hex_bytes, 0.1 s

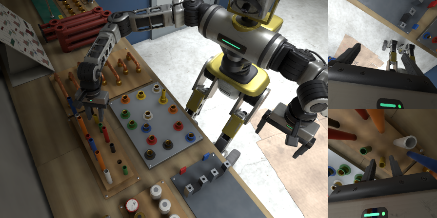R -236 818 554, -3 98 -21, -99 0 13, 36. L 357 639 361, 0 100 0, -75 0 66, 110. Base. Camera 1682, 3 81 59, 100 -4 0

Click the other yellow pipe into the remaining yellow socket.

800800800800800800FFF800800800800800800000800800800
